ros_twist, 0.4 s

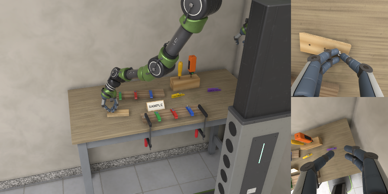R 507 -272 361, 50 -5 -87, -21 -98 -6, 25, tips 0 -22 145, 12 20 146, -12 21 146. L 503 547 33, 0 -3 -100, 4 100 -3, 1, tips 0 10 145, 12 -10 147, -12 -6 147. Base. Camera -956 724 1038, 82 -22 -53, -27 -96 -1

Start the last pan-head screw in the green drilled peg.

right_twist: {linear: {x: 0.000, y: 0.000, z: 0.000}, angular: {x: 0.00, y: 0.00, z: 0.00}}
right_gripper: {position: 0.025}
right_thumb: {thumb_x: 0.000, thumb_y: 0.000, thumb_z: 0.000}
right_index: {index_x: 0.000, index_y: 0.000, index_z: 0.000}
right_middle: {middle_x: 0.000, middle_y: 0.000, middle_z: 0.000}
left_twist: {linear: {x: 0.000, y: 0.000, z: 0.000}, angular: {x: 0.00, y: 0.00, z: 0.00}}
left_gripper: {position: 0.000}
left_thumb: {thumb_x: 0.000, thumb_y: -0.014, thumb_z: -0.005}
left_index: {index_x: 0.000, index_y: 0.010, index_z: -0.003}
left_middle: {middle_x: 0.000, middle_y: 0.003, middle_z: -0.001}
cmd_vel: {linear: {x: 0.000, y: 0.000}, angular: {z: 0.000}}
